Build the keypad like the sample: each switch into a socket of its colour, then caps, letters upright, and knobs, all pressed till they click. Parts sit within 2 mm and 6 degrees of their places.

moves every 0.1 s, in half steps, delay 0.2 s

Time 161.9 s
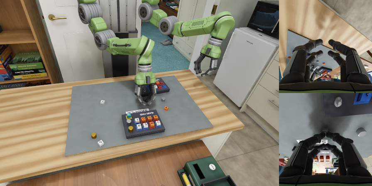C539 R511629391508595470596500527000t518493647i518509647m482505646r482494646e455585466 L587611432483597484569500428014t518515647i518485647m482485647r482515647e545570495

R502474509500480500500t500509496i500486494m500489495r500510495
R504474513500462500500t500507496i500489495m500491496r500508496
R507478518500442500500
R510478520500430500500t500508496i500488494m500490495r500510495
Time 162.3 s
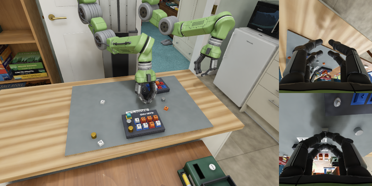C539 R512626392511595471593500536000t518493647i518509647m482505646r482494646e454585466 L587611432483597484569500428014t518515647i518485647m482485647r482515647e545570495

R511484525500424500500t500510496i500485493m500488494r500513495
R509486526500422500500t500511495i500483492m500485493r500515493
R509488526500420500500t500513494i500481490m500483491r500517492
R509490528502420500500t500514493i500479489m500481490r500519490
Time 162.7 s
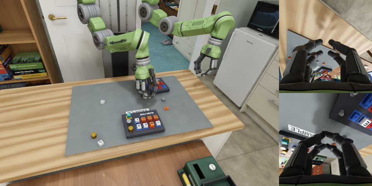C539 R515622397524595480563500578000t518493647i518509647m482505646r482494646e452584466 L587611432483597484569500428014t518515647i518485647m482485647r482515647e545570495

R507488528500422500500t500516491i500477487m500479488r500521488
R504490529500422500500
R504490529500420500500
R505492527500420500500t500516492r500520489
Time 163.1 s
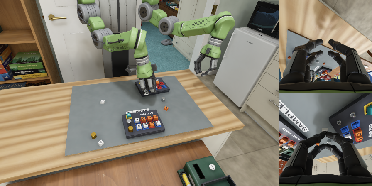C539 R517620403530595497509500600000t518493646i518509647m482505646r482494646e453581463 L587611432483597484569500428014t518515647i518485647m482485647r482515647e545570495

R503492527500420500500
R501492527502422500500
R501492527500422498500
R499494526500420498500
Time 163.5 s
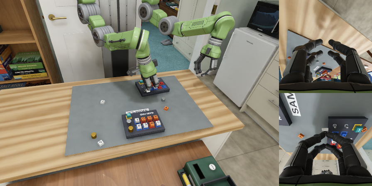C539 R518618409527595515452500588000t518493647i518509647m482505646r482494646e456575459 L587611432483597484569500428014t518515647i518485647m482485647r482515647e545570495

R497494526500420500500
R497494524500422500500
R498496522500426500500
R498498520500430500500
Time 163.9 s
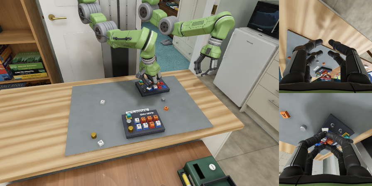C539 R518617415514595528411500546000t518493647i518509647m482505646r482494646e461567456 L587611432483597484569500428014t518515647i518485647m482485647r482515647e545570495

R497496518500436500500
R497498516500442500500
R495500513498452498500
R496502511498460498500t500514493i500479489m500481490r500518491
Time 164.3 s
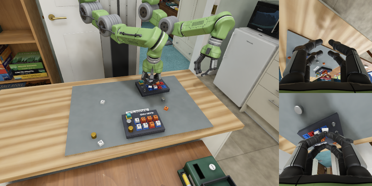C539 R518617419499595531400500498000t518493647i518509647m482505646r482494646e466560456 L587611432483597484569500428014t518515647i518485647m482485647r482515647e545570495

R497502507500470500500t500510496i500485493m500488494r500512495
R499504506500478500500t500507497i500489495m500491496r500508496
R499508504500488500500
R497510504
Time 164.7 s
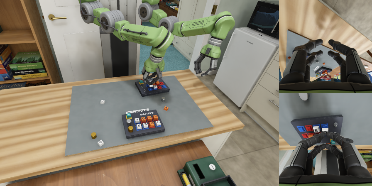C539 R517618420491595530404500471000t518493647i518509647m482505646r482494646e468557456 L587611432483597484569500428014t518515647i518485647m482485647r482515647e545570495

hold
hold
hold
hold
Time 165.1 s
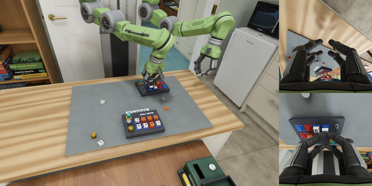C539 R517619421490595529405500467000t518493647i518509647m482505646r482493646e468558457 L587611432483597484569500428014t518515647i518485647m482485647r482515647e545570495

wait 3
R498504502502502502500
R498508502505502507500
R497508504
R498506502
R498506502
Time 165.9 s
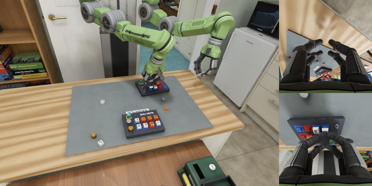C539 R517620421487594532405498468000t518493647i518509647m482505646r482493646e470557455 L587611432483597484569500428014t518515647i518485647m482485647r482515647e545570495

R498504502
hold
Rt500509496i500487494m500489495r500511495
Rt500510495i500484492m500486493r500514493
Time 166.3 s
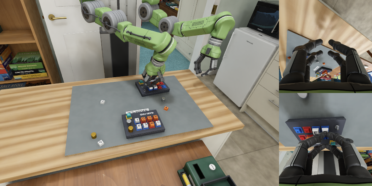C539 R517622421487594531405498468000t518493647i518509647m482505646r482493646e470557455 L587611432483597484569500428014t518515647i518485647m482485647r482515647e545570495

Rt500512494i500482491m500484492r500516492
Rt500513493i500480489m500482490r500518491
Rt500515492i500478488m500480489r500520490
Ri500477487m500479488r500521489
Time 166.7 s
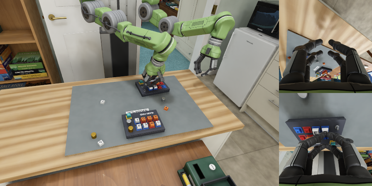C539 R517622421487594531405498468000t518493647i518509647m482504646r482494646e470557455 L587611432483597484569500428014t518515647i518485647m482485647r482515647e545570495

hold
R495502503t501518490i500473484m500476485r500524486
R495508503t501521488i500469481m500472482r500528483
R493516505t501522487i500468480m500472481r500528482
R490524508
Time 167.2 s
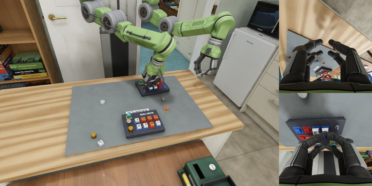C539 R517622421487594531405498468000t518493646i518509647m482504646r482494645e470558455 L587611432483597484569500428014t518515647i518485647m482485647r482515647e545570495

R488530510r500528482
R488534510
R486536509
R486536509
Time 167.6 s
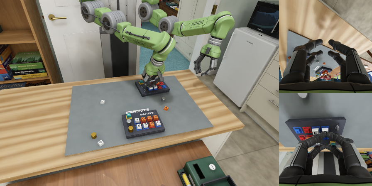C539 R517622421489595529405499468000t518493646i518510647m482504645r482494645e469559456 L587611432483597483569500428014t518515647i518485647m482485647r482515647e545570495

R486534509
R491524506
R493514503
R496506501
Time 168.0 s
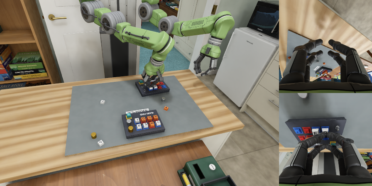C539 R517622421489595529405499468001t518493646i518510646m482504645r482494645e469559456 L587611432483597483569500428014t518515647i518485647m482485647r482515647e545570495

R498500502
R498498502
hold
hold
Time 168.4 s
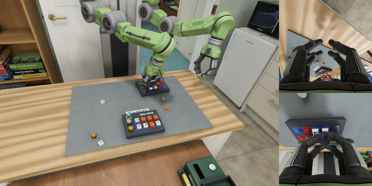C539 R517622421487594531405498468000t518493646i518510647m482504645r482494645e470558455 L587611432483597484569500428014t518515647i518485647m482485647r482515647e545570495

Rt500519489i500471482m500475484r500525484
Rt500509495i500484491m500488493r500512493
Rt500496499i500499498m500505499r500497499
Rt500492500i500505500m500511501r500491501
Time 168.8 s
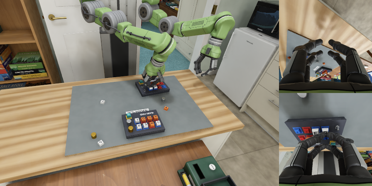C539 R517622421487594531405498468000t518493646i518510647m482504645r482494645e470558455 L587611432483597484569500428014t518515647i518485647m482485647r482515647e545570495

Rt500491501i500507501
R498498502t500494501
Rt500498501i500503501r500497501
hold
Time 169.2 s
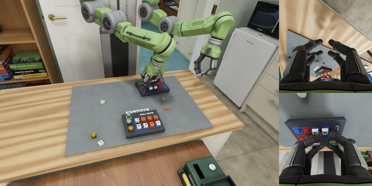C539 R517622421487594532405498468014t518485646i518515647m482514646r482486646e470558455 L587611432483597484569500428014t518515647i518485647m482485647r482515647e545570495

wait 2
R496492501
R492480500500502500500
R473476493500506500500
R443480481498514498500
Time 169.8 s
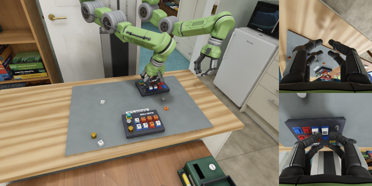C539 R517621421487594532405498468015t518485647i518516647m482515646r482485646e469557455 L587611432483597484569500428014t518515647i518485647m482485647r482515647e545570495

R412488469498522498500
R394496461500526500500
R386502459500528500500
R386506457498530500500
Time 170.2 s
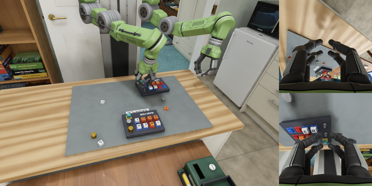C539 R504618415493595532402499481015t518485647i518516647m482515646r482485646e458558456 L587611432482597484569500428014t518515647i518485647m482485647r482515647e545570495

R392510459498528500500
R397514462500526500500
R405516465500524500500
R416518469498520502500
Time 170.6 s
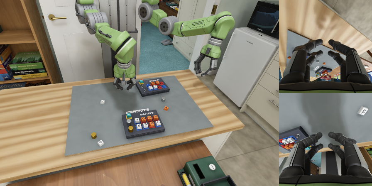C539 R480619406501595532400500502015t518485647i518516647m482515646r482485646e444561455 L587611432483597484569500428014t518515647i518485647m482485647r482515647e545570495

R430520474498516502500
R443522481498514502500
R460522486500510500500
R477524493500506500500
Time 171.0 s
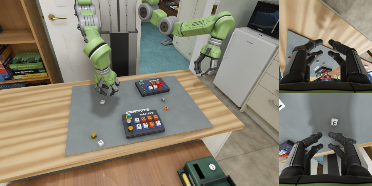C539 R463624399505595531401500516015t518485647i518516647m482515646r482485646e437564454 L587611432483597484569500428014t518515647i518485647m482485647r482515647e545570495

R488522498
R496516501
hold
R500502502
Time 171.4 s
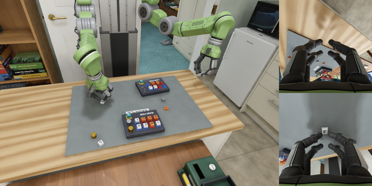C539 R459629398507595531402500521015t518485647i518516647m482515646r482485646e436567453 L587611432483597484569500428014t518515647i518485647m482485647r482515647e545570495

R500500502
hold
hold
hold
R500500502500502500500t500506499i500494499m500496500r500505500
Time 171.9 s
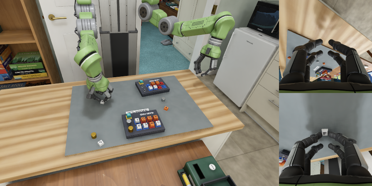C539 R459630398506595531402500520015t518485647i518516647m482515646r482485646e436567454 L587611432483597484569500428014t518515647i518485647m482485647r482515647e545570495

Rt500506499
R500500502498502500500t500505500i500494500m500496500r500505500
Rt500504500i500495500m500495500r500505500
Rt500504500i500495500r500505500
Rt500505500i500494500m500495500r500505500
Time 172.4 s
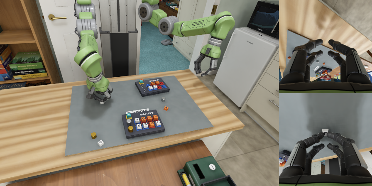C539 R459630398507595530402500522004t518490646i518510647m482511646r482490647e436568454 L587611432483597484569500428014t518515647i518485647m482485647r482515647e545570495

Rt500499500m500495500r500504500
Rt500503498i500494497m500496498r500504498
R497502504t500509495i500486492m500488493r500513493
R497500504t500516492i500479488m500481489r500520488
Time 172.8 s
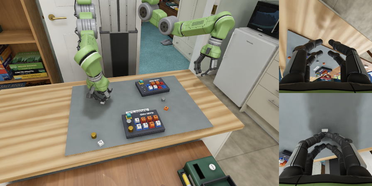C539 R459629398507595529402500522000t518491647i518507648m482507647r482494647e436568454 L587611432483597484569500428014t518515647i518485647m482485647r482515647e545570495

R499490504t500517492i500477487m500479489r500521488
R503480505t500515493i500480489m500483491r500517490
R520468514500494500500t500510496i500487494m500490496r500511495
R542460526500486500500t500508497i500489495m500492497r500508496
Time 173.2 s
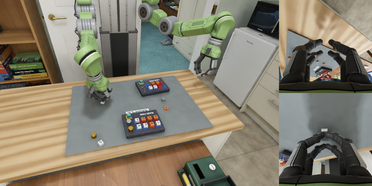C539 R460628398507595530402500522000t518491647i518507647m482506645r482496646e436567454 L587611432483597484569500428014t518515647i518485647m482485647r482515647e545570495

R571460542502480500500
R593466555502474500500
R605472559500470500500r500509496
R607478559500470500500t500510496i500487494m500489495r500511495
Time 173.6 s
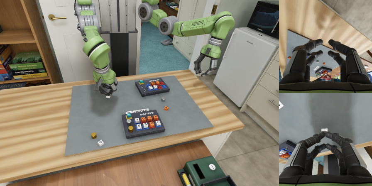C539 R471621404503595530401500511000t518491647i518507647m482507646r482495646e442562458 L587611432483597484569500428014t518515647i518485647m482485647r482515647e545570495

R603484559502470498500t500511494i500484492m500487493r500514493e551472512 Le500502498
R597488556500472498500t500513494i500482491m500485492r500516492
R586492549500476498500t500514493i500480489m500483491r500518491
R575498545500478498500t500516492i500478488m500481490r500520489
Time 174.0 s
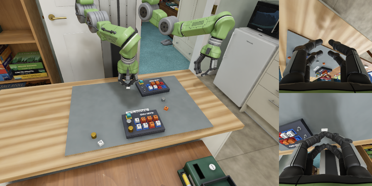C539 R494616417496595531401499488000t518492647i518507647m482506646r482495646e453558461 L587611432483597484569500428014t518515647i518485647m482485647r482515647e545570495

R564500537500482498500i500477487m500480489r500521488
R553504531500486498500t500515493i500479489m500482491r500518490
R536508523500490498500t500513493i500481490m500484492r500516491
R524510515500492498500t500509496i500488494m500491496r500510496
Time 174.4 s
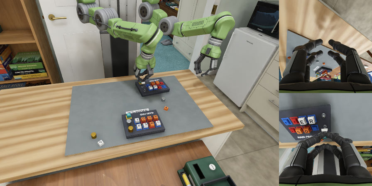C539 R510616426491595530404499472000t518492647i518507647m482506645r482496646e462557462 L587611432483597484569500428014t518515647i518485647m482485647r482515647e545570495

R511510508t500508496m500492496r500508496
R501510504i500489495
Rr500509496
hold
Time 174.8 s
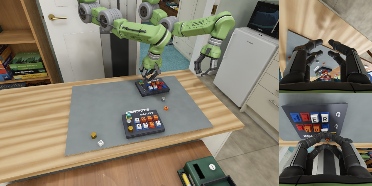C539 R515619428490595530405500468000t518492647i518508647m482507646r482495646e464558463 L587611432483597484569500428014t518515647i518485647m482485647r482515647e545570495

hold
hold
hold
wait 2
R496504501497502504500
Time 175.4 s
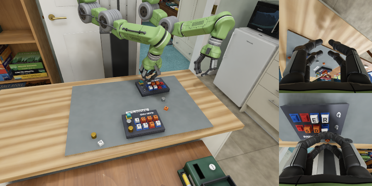C539 R515619428490595530405500468000t518492647i518508647m482507645r482495646e464558463 L587611432483597484569500428014t518515647i518485647m482485647r482515647e545570495

R496508499497502506500
R498508500
R498506502
R498506502
R496506501
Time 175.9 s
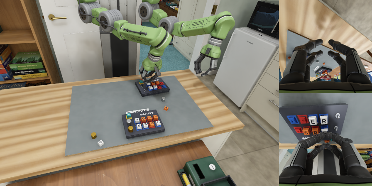C539 R515621428488595528405497469000t518492647i518508647m482507645r482495646e465559463 L587611432483597484569500428014t518515647i518485647m482485647r482515647e545570495

hold
Rt500509496i500486493m500489495r500511494
Rt500511495i500484492m500487494r500514493
Rt500512494i500482491m500485493r500516492
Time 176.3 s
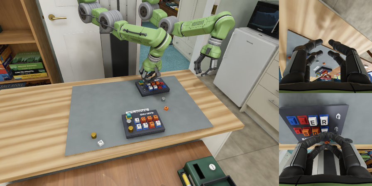C539 R515621428488595528405498469000t518492646i518508647m482507645r482495646e465559463 L587611432483597484569500428014t518515647i518485647m482485647r482515647e545570495

Rt501514493i500480489m500483491r500518491
Rt501516493i500477488m500481490r500519490
Rt500516492i500476487m500480489r500520489
hold
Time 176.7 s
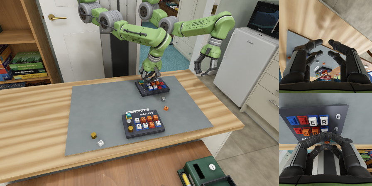C539 R515621428488595528405498469000t518492646i518508647m482506645r482496645e465559463 L587611432483597484569500428014t518515647i518485647m482485647r482515647e545570495

hold
hold
R495510505t500519490i500473484m500476487r500524486
R493516507t501522487i500469480m500473483r500527482
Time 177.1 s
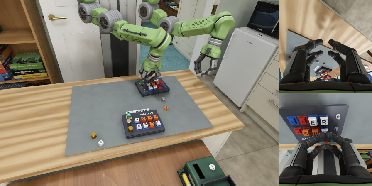C539 R515621428488595528405498469000t518492647i518508647m482506645r482496645e465559463 L587611432483597484569500428014t518515647i518485647m482485647r482515647e545570495

R490524508i500468480m500472483r500528482
R488532510
R488534510
R486536509
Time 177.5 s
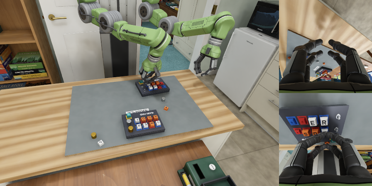C539 R514622428489596527405498469000t518492646i518508647m482506645r482496645e464561463 L587611432483597484569500428014t518515647i518485647m482485647r482515647e545570495

R486534509
R488532510
R491524506
R493514505
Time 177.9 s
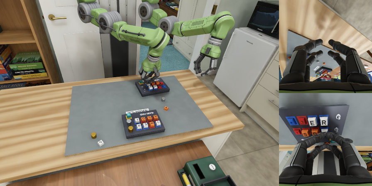C539 R514623428490596526405499469000t518491646i518508647m482506645r482496645e463561464 L587611432483597483569500428014t518515647i518485647m482485647r482515647e545570495

R496506501
R498500502
R498498502
hold
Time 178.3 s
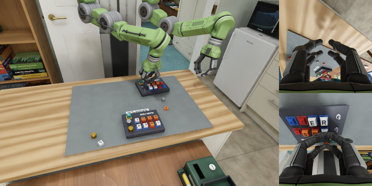C539 R514622428489596527405498469000t518492646i518508647m482506645r482496645e464560463 L587611432483597484569500428014t518515647i518485647m482485647r482515647e545570495

hold
Rt500520489i500471482m500475485r500525484
Rt500510495i500484491m500488493r500512493
Rt500498500i500501498m500503500r500495500
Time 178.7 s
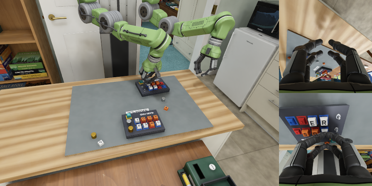C539 R514622428488595528405498469000t518492646i518508647m482506645r482496645e465560463 L587611432483597484569500428014t518515647i518485647m482485647r482515647e545570495

Rt500494501i500507500m500509502r500489502
Rt500493501i500508501m500508502
Rt500493501i500507501r500493501
Rt500498500i500503500m500503500
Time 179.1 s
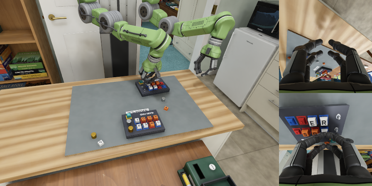C539 R514622428488595528405498469006t518488646i518511646m482511646r482490646e465560463 L587611432483597484569500428014t518515647i518485647m482485647r482515647e545570495

hold
hold
R498498502
R497492504500502500500
R497482506500506500500
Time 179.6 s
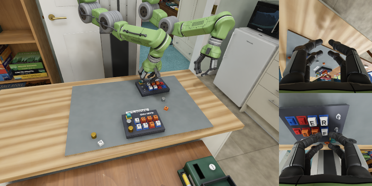C539 R514622428488595528405498469015t518485647i518515646m482515646r482485647e465560463 L587611432483597484569500428014t518515647i518485647m482485647r482515647e545570495

R493480515500518500500
R488488532500536498500
R483500546500550498500
R482508551500558498500
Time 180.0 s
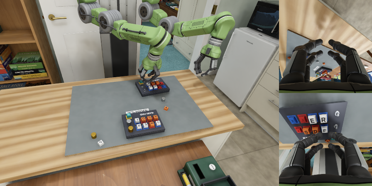C539 R514619430491595529402498478015t518485647i518515646m482515646r482485647e461561466 L587611432482597484569500428014t518515647i518485647m482485647r482515647e545570495

R482512551500558498500
R483516546500554498500
R486520538502548498500
R490522531502540500500
